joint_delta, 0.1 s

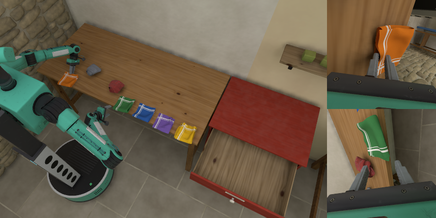R joints -12 55 -49 132 -30 -62 170, 376 -252 874, 78 0 -62, -62 0 -78, 59. L joints 55 25 -73 48 84 -108 -65, 566 279 827, -67 -4 -74, -74 -3 67, 14. Torso joints 765. Base. Camera -219 -1088 2385, 45 27 -85, 46 -88 -4

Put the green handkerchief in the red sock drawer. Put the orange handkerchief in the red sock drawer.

L511477497452492500476500 B500500500
